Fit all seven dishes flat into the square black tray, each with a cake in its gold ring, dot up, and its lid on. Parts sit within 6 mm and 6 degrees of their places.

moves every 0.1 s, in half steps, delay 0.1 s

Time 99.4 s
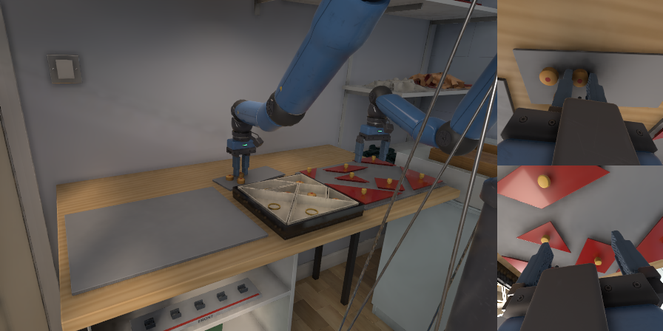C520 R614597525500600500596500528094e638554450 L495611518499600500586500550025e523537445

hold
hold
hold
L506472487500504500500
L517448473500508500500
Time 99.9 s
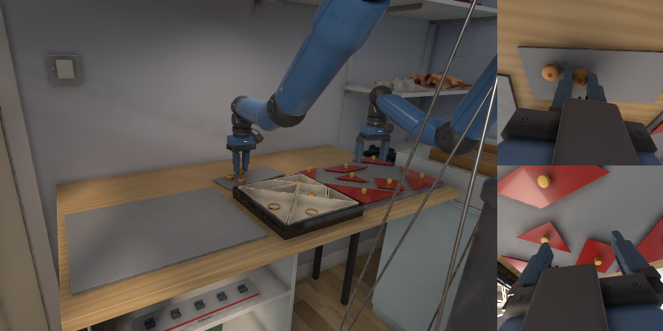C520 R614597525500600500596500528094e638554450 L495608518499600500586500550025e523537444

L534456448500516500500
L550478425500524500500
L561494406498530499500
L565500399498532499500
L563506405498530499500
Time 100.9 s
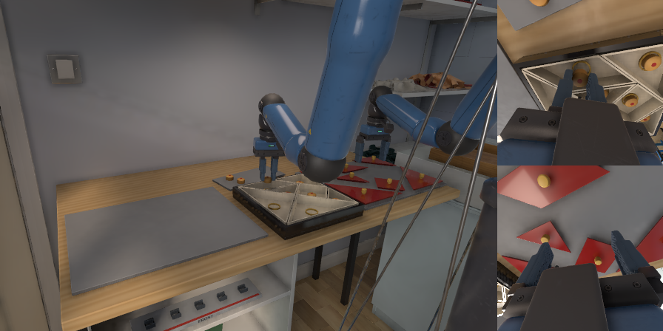C520 R614597525500600500596500528094e638554450 L517601483500600501599500514025e540559407

hold
hold
L500500500
L500508500
L502518501
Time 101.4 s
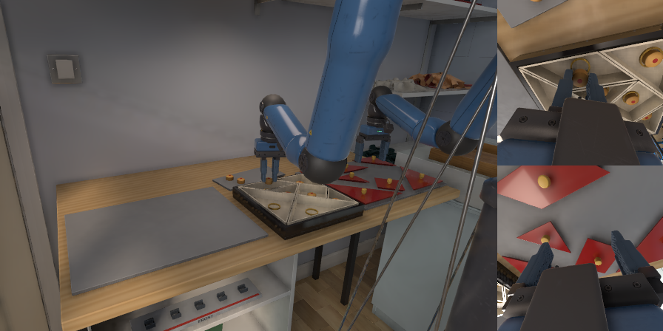C520 R614597525500600500596500528094e638554450 L518602482500600500599500513025e540559407

L502524501
L500526500
L500524500
L501518498
L501510498
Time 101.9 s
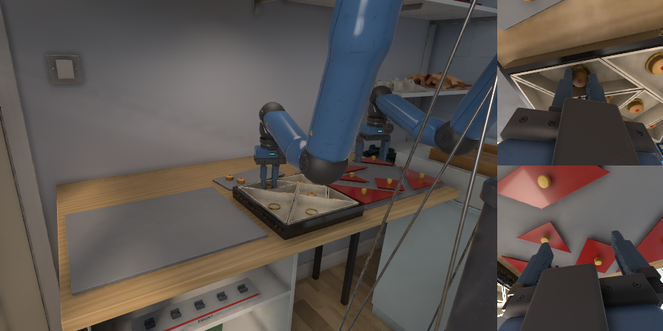C520 R614597525500600500596500528094e638554450 L518607482500600500599500513025e540560406

L500504500500500500505
hold
hold
hold
hold
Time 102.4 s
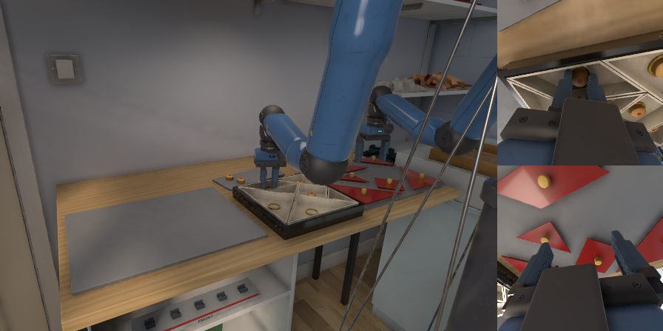C520 R614597525500600500596500528094e638554450 L518610482500600500599500513030e540560406

hold
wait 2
L499478497
L497458501
L488464511502494501500
L476480524500486500507
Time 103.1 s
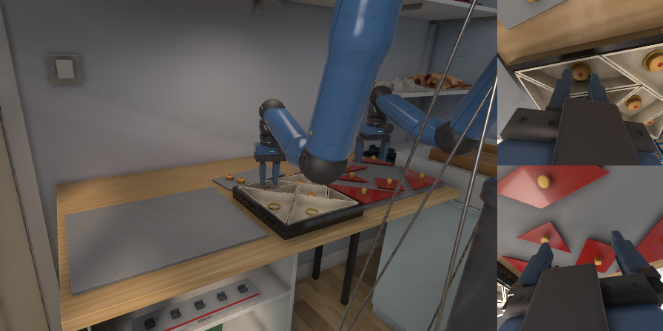C520 R614597525500600500596500528094e638554450 L517604483500600500599500514030e540559407

L455490544500476500500
L434496564500468500500
L423502573500464500500
L425506570500464500500
L445508552500472500500
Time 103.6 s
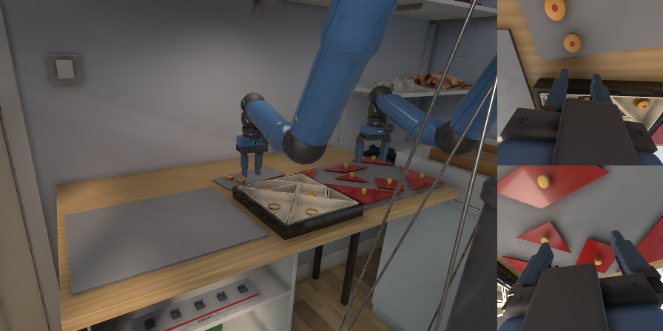C520 R614597525500600500596500528094e638554450 L502603498500600500592500540037e532554422

L467512530502482501500
L485516514
L496518502502498501500
L500510500
L500504500
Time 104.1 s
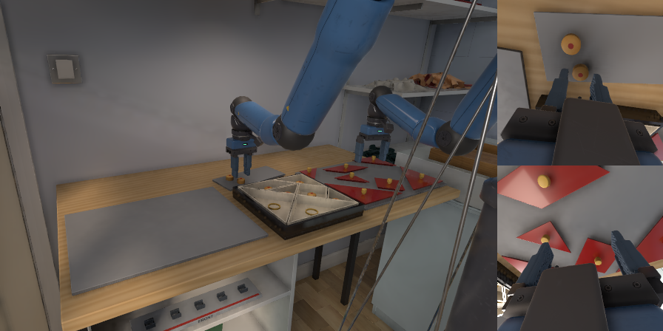C520 R614597525500600500596500528094e638554450 L495607504500600500586500550037e527548430

hold
hold
L503506499
L503512499
L501516498
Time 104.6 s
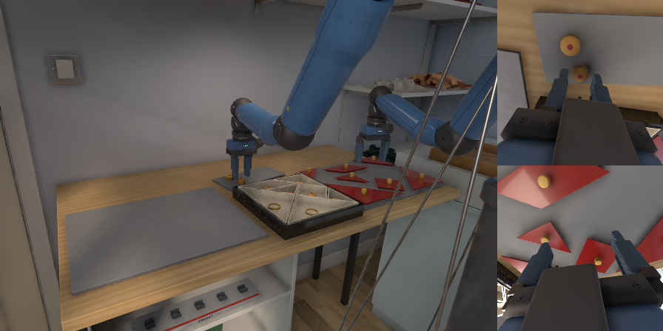C520 R614597525500600500596500528094e638554450 L495608504500600500587500550037e527548430

L500514500500500500491
L500508500
L500504500
hold
hold
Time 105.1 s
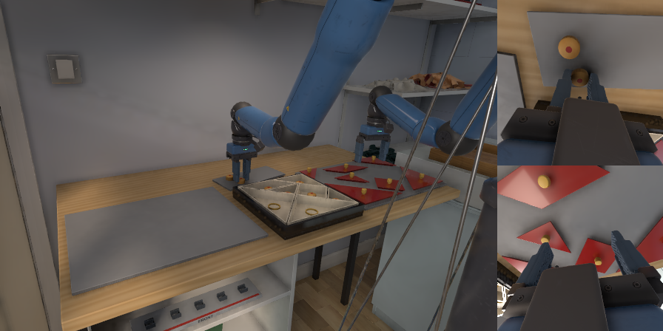C520 R614597525500600500596500528094e638554450 L495611504500600500587500550028e527548430

hold
hold
hold
L500500500500500500497
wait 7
L500486500
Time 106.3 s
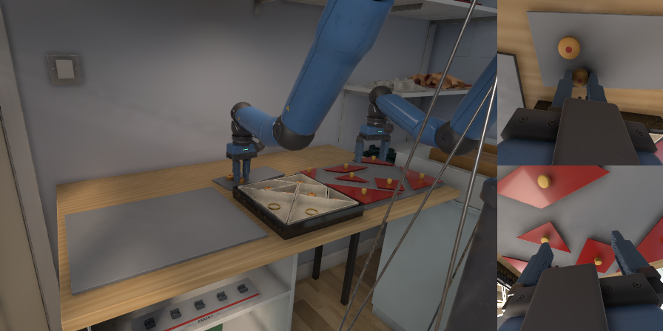C520 R614597525500600500596500528094e638554450 L495611504500600500587500550025e527548430

L500472500
L500462500
L502456497
L506462487
L514476473
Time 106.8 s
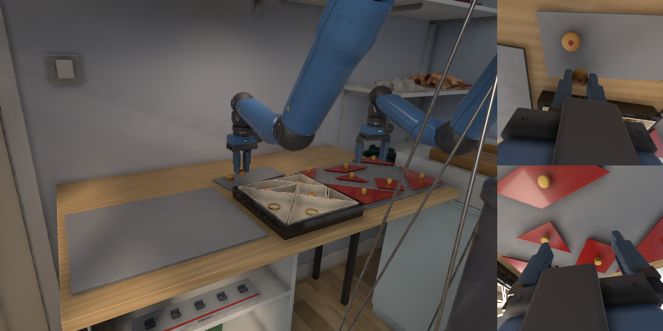C520 R614597525500600500596500528094e638554450 L496602503500600500587500550025e527548430

L527486448
L540492425
L549496405
L554498394
L558502392
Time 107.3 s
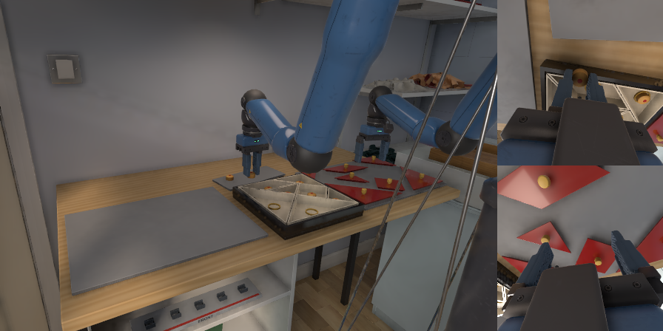C520 R614597525500600500596500528094e638554450 L505599485500600501587500550025e534556415

L557506393
L551508402
L545510414
L532510440
L520508465
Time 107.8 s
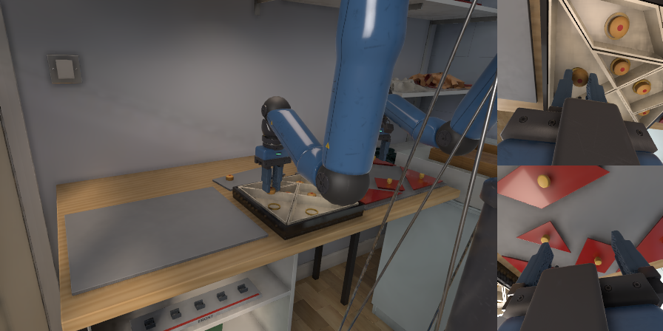C520 R614597525500600500596500528094e638554450 L518600460500600501587500550025e545562388

L509504484
hold
L500500500
hold
L501502498
L501510498
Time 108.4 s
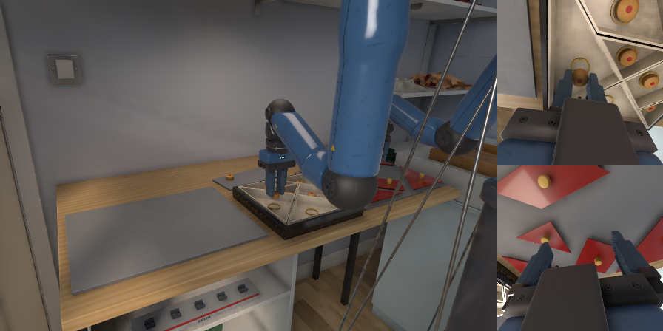C520 R614597525500600500596500528094e638554450 L521602456500600500587500550025e547562382

L501518498
L500524500
L500528500
L500524500
L500516500
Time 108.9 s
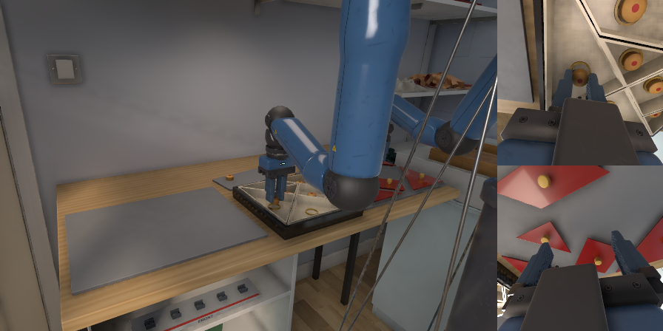C520 R614597525500600500596500528094e638554450 L521606455500600500587500550025e548562381

L500510500
L501504498500500500505
L500502500
hold
hold
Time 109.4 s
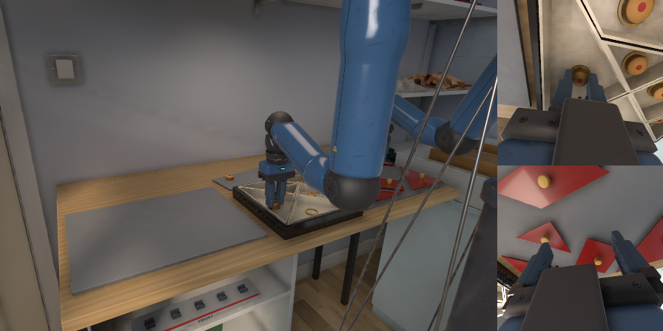C520 R614597525500600500596500528094e638554450 L521610455500600500587500550025e548562381

hold
hold
L501476498
L500456500
L493462510
L484478523500500500507
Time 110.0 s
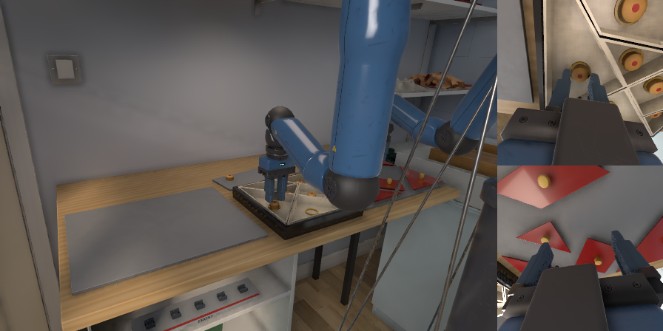C520 R614597525500600500596500528094e638554450 L521606455500600500587500550030e547562382

L470490547
L455496568
L443496585
L438498596
L436498599
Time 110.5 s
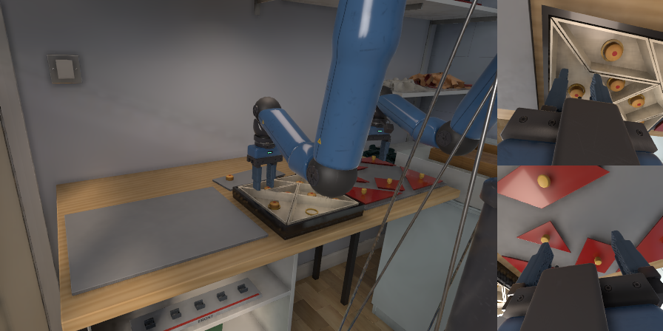C520 R614597525500600500596500528094e638554450 L511602470500600500587500550037e541561398

L435498596
L436500599
L437506598
L441514588
L450520575
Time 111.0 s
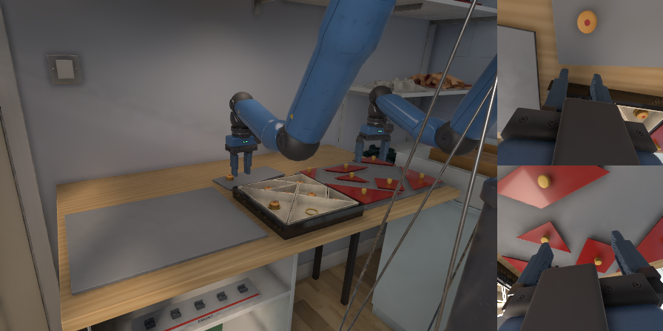C520 R614597525500600500596500528094e638554450 L493603498500600500587500550037e527551426

L466520552
L481516531
L491510513
hold
hold
